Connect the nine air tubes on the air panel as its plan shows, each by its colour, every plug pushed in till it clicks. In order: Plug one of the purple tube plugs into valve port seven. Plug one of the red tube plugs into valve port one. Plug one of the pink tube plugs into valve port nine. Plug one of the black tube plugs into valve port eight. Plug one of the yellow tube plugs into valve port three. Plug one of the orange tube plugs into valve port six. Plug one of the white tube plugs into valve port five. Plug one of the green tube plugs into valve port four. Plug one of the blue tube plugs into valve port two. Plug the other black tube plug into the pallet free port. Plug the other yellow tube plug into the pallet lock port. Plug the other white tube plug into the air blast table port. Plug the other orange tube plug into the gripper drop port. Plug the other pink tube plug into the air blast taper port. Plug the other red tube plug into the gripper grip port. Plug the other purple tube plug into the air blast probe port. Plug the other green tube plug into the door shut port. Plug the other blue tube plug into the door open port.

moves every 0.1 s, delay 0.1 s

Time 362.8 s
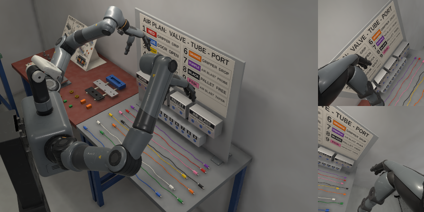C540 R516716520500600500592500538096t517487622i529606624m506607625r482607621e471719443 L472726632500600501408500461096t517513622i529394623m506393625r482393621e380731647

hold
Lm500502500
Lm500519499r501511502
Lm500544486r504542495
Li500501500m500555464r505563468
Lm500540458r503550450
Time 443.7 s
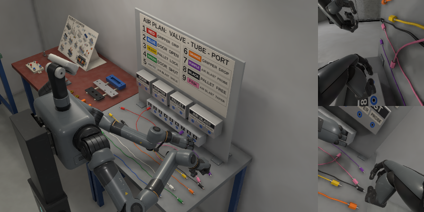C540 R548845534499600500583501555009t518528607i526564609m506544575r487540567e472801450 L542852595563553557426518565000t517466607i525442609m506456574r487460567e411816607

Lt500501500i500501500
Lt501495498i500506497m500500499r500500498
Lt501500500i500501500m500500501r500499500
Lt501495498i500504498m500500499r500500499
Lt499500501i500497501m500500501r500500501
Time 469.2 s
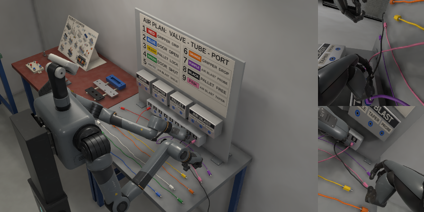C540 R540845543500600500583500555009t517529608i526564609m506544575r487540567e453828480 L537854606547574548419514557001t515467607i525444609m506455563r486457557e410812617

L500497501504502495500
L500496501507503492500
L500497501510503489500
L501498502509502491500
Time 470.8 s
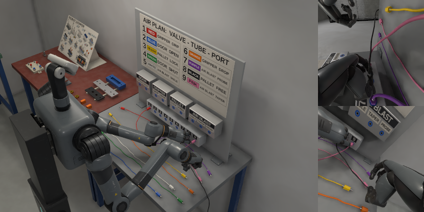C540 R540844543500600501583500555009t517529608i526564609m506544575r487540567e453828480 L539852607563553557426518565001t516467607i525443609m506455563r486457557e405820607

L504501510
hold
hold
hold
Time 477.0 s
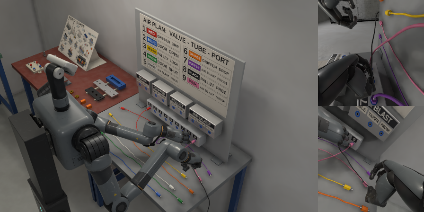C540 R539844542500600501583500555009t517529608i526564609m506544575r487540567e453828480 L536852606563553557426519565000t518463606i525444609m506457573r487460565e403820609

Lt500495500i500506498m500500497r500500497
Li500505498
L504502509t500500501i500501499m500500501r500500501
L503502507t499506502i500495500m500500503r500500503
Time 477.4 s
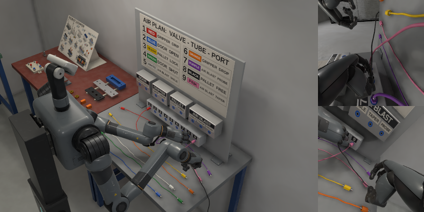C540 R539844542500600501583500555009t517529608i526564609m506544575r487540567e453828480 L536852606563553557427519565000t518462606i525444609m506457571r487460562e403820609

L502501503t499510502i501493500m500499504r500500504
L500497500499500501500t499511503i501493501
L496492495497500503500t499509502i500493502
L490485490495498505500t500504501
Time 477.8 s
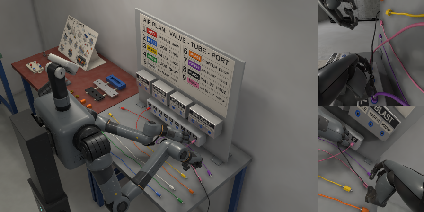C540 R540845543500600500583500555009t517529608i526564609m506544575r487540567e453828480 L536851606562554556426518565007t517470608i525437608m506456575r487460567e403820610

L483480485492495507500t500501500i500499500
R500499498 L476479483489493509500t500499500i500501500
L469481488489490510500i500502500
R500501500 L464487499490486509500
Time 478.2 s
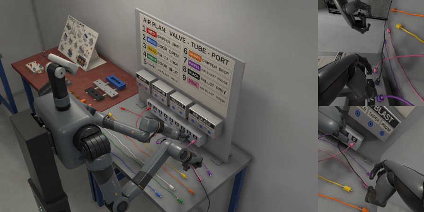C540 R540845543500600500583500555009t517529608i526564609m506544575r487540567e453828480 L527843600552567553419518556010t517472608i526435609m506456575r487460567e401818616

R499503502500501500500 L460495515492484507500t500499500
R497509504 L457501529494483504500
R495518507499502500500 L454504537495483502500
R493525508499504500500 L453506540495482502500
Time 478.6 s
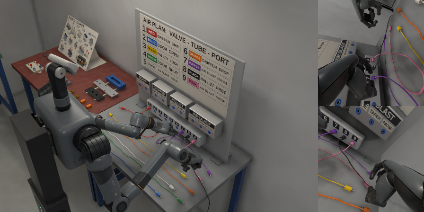C540 R539849544499600500584500554009t517529608i526564609m506544575r487540567e451829481 L506842610532578554406516531009t517471608i525436609m506456575r487460567e385823617

R492530509500504500500 L454506541496482502500
R493528509500503499500 L455506540497483501500e462504501
R496520506500503499500 L455507539497483501500e463502501
R497511504 L455507540496482502500e465500498
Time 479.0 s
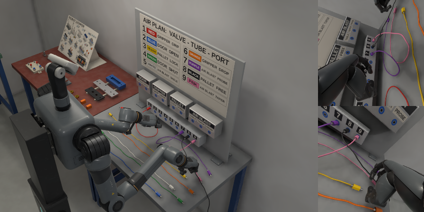C540 R536859548500600500587500550009t517529608i526564609m506544575r487540567e447830482 L488845624518581555402516509009t517471608i525436609m506456575r487460567e373825618

L455506540496482502500
R499501500 L454506540496483502500
L453507540496483502500
R500500500 L452507538496482501500
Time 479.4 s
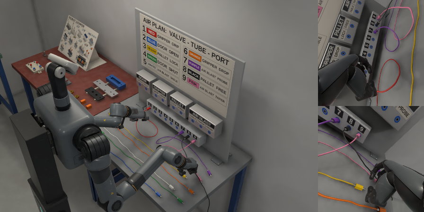C540 R536861548500600500587500549009t517529608i526564609m506544575r487540567e446830483 L468848641503585552402513483009t517471608i525436609m506456575r487460567e357825616

L450508532495482500500
L450509524494482499500
L449510518494482498500
L447511515493482497500
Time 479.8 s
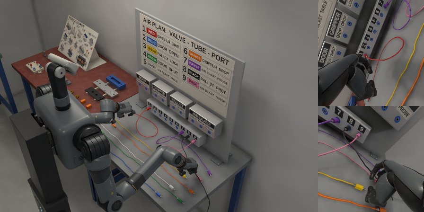C540 R536861548500600500587500549009t517529608i526564609m506544575r487540567e446830483 L446851654491590543410512457009t517471608i525436609m506456575r487460567e343823611

L447511514492481497500e467491477
L447511513492481497500e470490477
L445511514492481497500
L446511514493482497500
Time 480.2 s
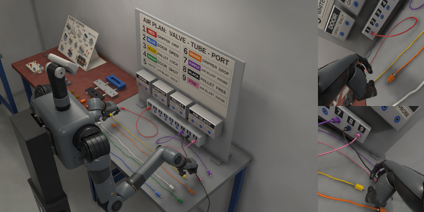C540 R536861548500600500587500549009t517529608i526564609m506544575r487540567e446830483 L422856659486595529426510433009t517471608i525436609m506456575r487460567e328819601

L452510512494484497500
L460508509495486498500
L473505506496490499500
L486503504498495499500
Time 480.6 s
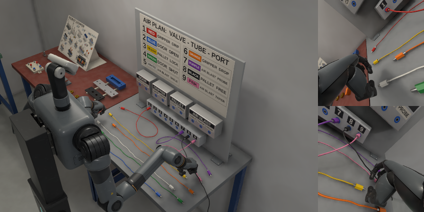C540 R536861548500600500587500549009t517529608i526564609m506544575r487540567e446830483 L403860663485597517444506417009t517471608i525436609m506456575r487460567e319815590

L495501502499498500500
hold
L500500500
hold
R499501501t500497500i500503500
R498505502500501500500
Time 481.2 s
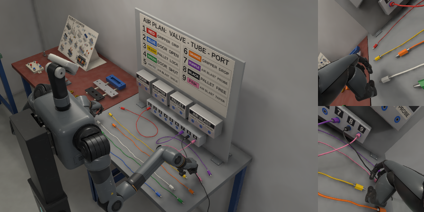C540 R536861548500600500587500549009t517529608i526564609m506544575r487540567e446830483 L400861664485598515446505416009t517471608i525436609m506456575r487460567e318814589

R496510503
R493515506500502500500
R493519506
R495518504500501500500e497500498
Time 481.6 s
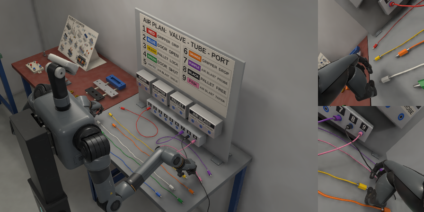C540 R534865550500600500588500547013t517526608i526567609m506544575r487540567e444831484 L400861664485598515446505416009t517471608i525436609m506456575r487460567e318814589

R497516502500501500500e500499496
R499513500
R500511500
R500508500
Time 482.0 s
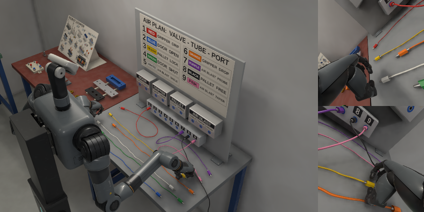C540 R533872551500600500589500546013t517526608i526567609m506544575r487540567e442831484 L400861664485598515446505416009t517471608i525436609m506456575r487460567e318814589

R500504500
R499503500
hold
hold
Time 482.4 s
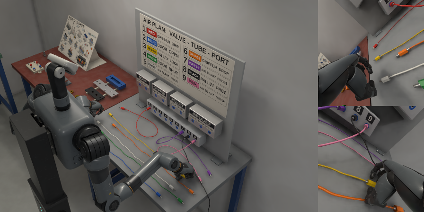C540 R533874551500600500589500546013t517526607i526567609m506544575r487540567e442831484 L400861664485598515446505416009t517471608i525436609m506456575r487460567e318814589

Rt500501501i500499501
Rt500505500i499495500
hold
Ri499495500
Ri499496500
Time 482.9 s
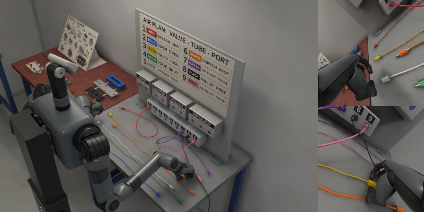C540 R533874551500600500589500546008t517529607i525563609m506544575r487540567e442831484 L400861664485598515446505416009t517471608i525436609m506456575r487460567e318814589

Ri499496501
Rt500502501i499496501
Rt500499500i500499500
Rt501502499i500497498m500500498r500500499
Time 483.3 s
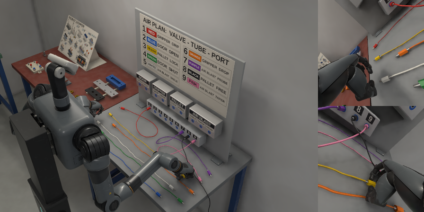C540 R533874551500600500589499546004t517530608i525559609m506544575r487540567e442831484 L400861664485598515446505416009t517471608i525436609m506456575r487460567e318814589

Rt501505498i500495497m500500497r500500497
Rm500500497
R500502499499500500500i500496499m500500497r500500497
R500502500498500499500m500500497r500500497
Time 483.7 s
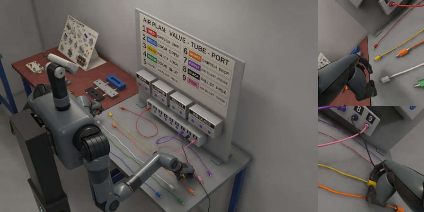C540 R533874551500600500589500546003t517531606i525558608m506544572r487540564e442831484 L400861664485598515446505416009t517471608i525436609m506456575r487460567e318814589

R500502500494500495500
R499502500488501489500m500500497r500500497e498500500
R499502500484501485500
R499502500481501483500m500500497r500500497
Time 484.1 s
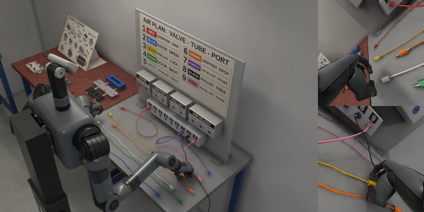C540 R533874551509599491589496546003t517531607i525558608m506544569r487540561e442831484 L400861664485598515446505416009t517471608i525436609m506456575r487460567e318814589

R499503501480501482500
R499503501480500482500i500496499m500500497r500501498e503501503
R499504500481500482500
R499504500481501482500
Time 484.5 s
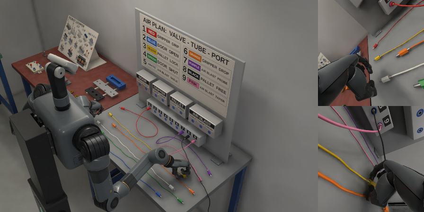C540 R533873551533587464587486547002t517532606i525557608m506544566r487540558e441831486 L400861664485598515446505416009t517471608i525436609m506456575r487460567e318814589

R500504499484501485500m500501499r500501499
R500505499488500490500
R501505498493500494500
hold
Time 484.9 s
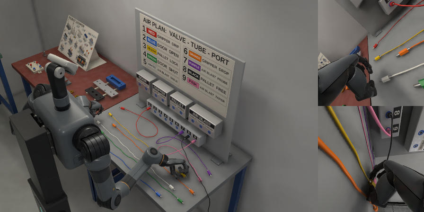C540 R533872551550568446583479551002t516532607i525557608m506545564r487542557e444832489 L400861664485598515446505416009t517471608i525436609m506456575r487460567e318814589

hold
R502502497499500501500
R502497498499499502500t502508498i499493497m500500501r500501501
R500488501500497503500t503513495i499489494
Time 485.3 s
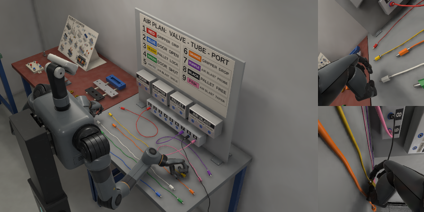C540 R533872550551566445583479551002t516532607i525557608m506545564r487542557e444832489 L400861664485598515446505416009t517471608i525436609m506456575r487460567e318814589

R496479507500494504500t503514494i499488493
R489472518500488504500i499487493m500500499r500500499
R482469529501481504500
R477469537501475504500e503497489
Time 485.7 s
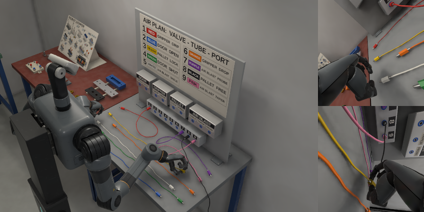C540 R531864554553569450578483560001t516533607i525557609m506545564r486543557e443832487 L401861664485598515446505416009t517471608i525436609m506456575r487460567e318814589

R475471543502470504500e509497488
R474472545502469504500e513497491
R473473546502469503500e518496496
R473477549502470503500e523496502
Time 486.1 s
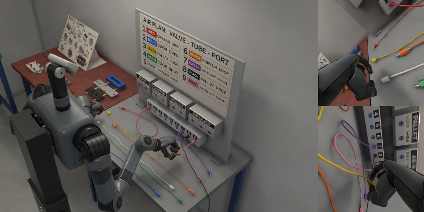C540 R521852573564573476548486586000t515533606i525556609m506545563r486543556e446831483 L400861664485598515446505416009t517471608i525436609m506456575r487460567e318814589

R473483551502472502500e526496509
R472489553501475501500
R472494554501476501500
R471496555501476501500
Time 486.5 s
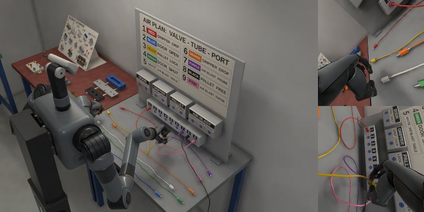C540 R509844596566575504510486599000t515533606i525556609m506545563r486543556e456829487 L400861664485598515446505416009t517471608i525436609m506456575r487460567e318814589

R471497555500477501500
R472497555500477501500
R473498554501477501500
R478501549501480500500
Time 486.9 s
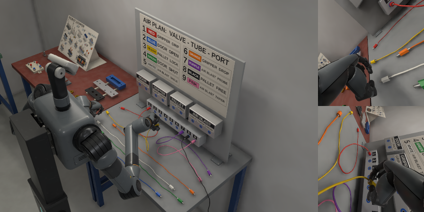C540 R495843624559575529471486595000t515533606i525556609m506545563r486543556e470824503 L400861664485598515446505416009t517471608i525436609m506456575r487460567e318814589

R486506542500484500500
R495513533500489501500
R504519524501494501500
R510522516501497501500
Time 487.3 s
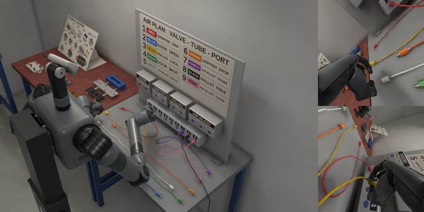C540 R490846639552575540453486587000t515533606i525556609m506545563r486543556e475820513 L400861664485598515446505416009t517471608i525436609m506456575r487460567e318814589

R511521510
R508515506
R505509504
R503504502
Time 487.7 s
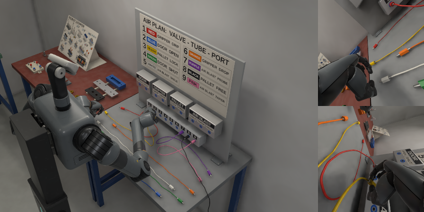C540 R494854645550576542451485586000t515533606i525556609m506545563r486543556e475818518 L400861664485598515446505416009t517471608i525436609m506456575r487460567e318814589

hold
R500500500
hold
R501500500
R504501503499502501500
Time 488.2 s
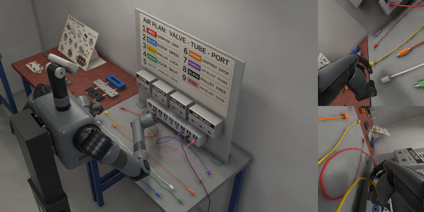C540 R494855645550576542451485586000t515533606i525556609m506545563r486543556e475818518 L400861664485598515446505416009t517471608i525436609m506456575r487460567e318814589

R507502506497503502500t504512495i499489493
R509502508497503502500
R509502507498503501500
R507501505t504511496i499490494
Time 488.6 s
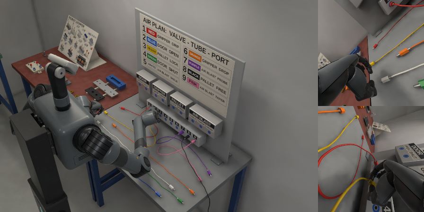C540 R498856648550578537455487588000t515533607i525556609m506545563r486543556e476817522 L400861664485598515446505416009t517471608i525436609m506456575r487460567e318814589

R505499504501500499500
R504497502502499497500
R504496502503499496500
R503497502505498494500
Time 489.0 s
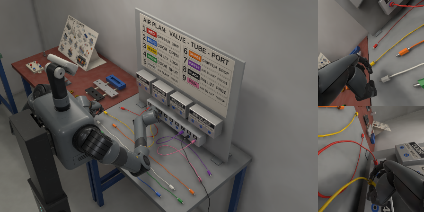C540 R499855649552576538455487588001t516533607i525556609m506545563r486543556e476816523 L400861664485598515446505416009t517471608i525436609m506456575r487460567e318814589

R501496501507497492500
R501495500509497489500
R501495501511497487500
R502497501508497490500
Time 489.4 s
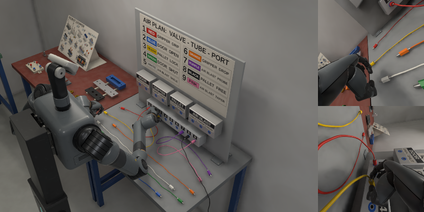C540 R499854649561562550448483584001t516533607i525556609m506545563r486543556e470821520 L400861664485598515446505416009t517471608i525436609m506456575r487460567e318814589

R502498502504498495500
hold
R502497502501500499500
R502497502501500499500
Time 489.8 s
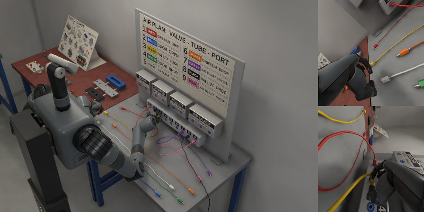C540 R500854650562558553446483583001t516533607i525556609m506545563r486543556e469822519 L400861664485598515446505416009t517471608i525436609m506456575r487460567e318814589

hold
hold
hold
R501497501502499498500t504516492i499485490
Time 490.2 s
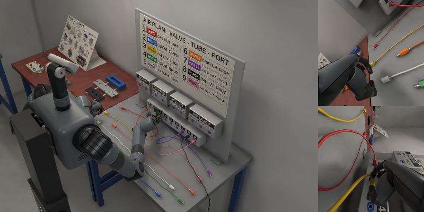C540 R500854650563557553446483583001t516533607i525556609m506545563r486543556e469822520 L400861664485598515446505416009t517471608i525436609m506456575r487460567e318814589

R501497501503499497500t505519490i499483488
R502496502503499497500t505520490i499482487
R503496503
R505496504502500498500
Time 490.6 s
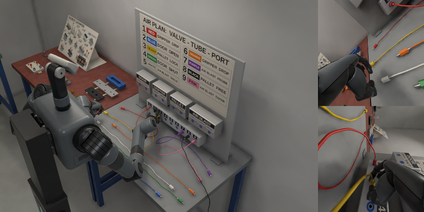C540 R500855650564554555445483581001t516533607i525556609m506545563r486543556e467822519 L400861664485598515446505416009t517471608i525436609m506456575r487460567e318814589

R507496505
R507496505
hold
hold
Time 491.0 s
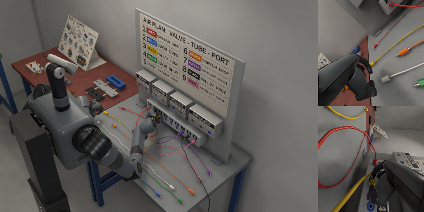C540 R501855650564553555445483581000t516533606i525556609m506545563r486543556e466822520 L400861664485598515446505416009t517471608i525436609m506456575r487460567e318814589

R505496503t504515494i499486492
R504497502t501505498i499495497
R503498502t500499500i500501500
R502498501t500498500
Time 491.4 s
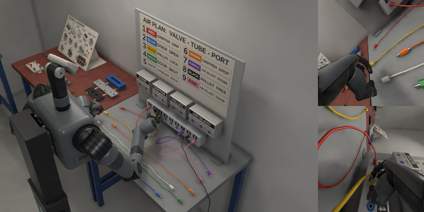C540 R501855650564553555444482581001t515533606i525556609m506545563r486543556e466823520 L400861664485598515446505416009t517471608i525436609m506456575r487460567e318814589

R500498499t500498500i500502500
R496499495t500498500i500502500
R493498492t500496500i500506499m500500502r500499502
R491498491t501497501i500507500m500499506r500499505
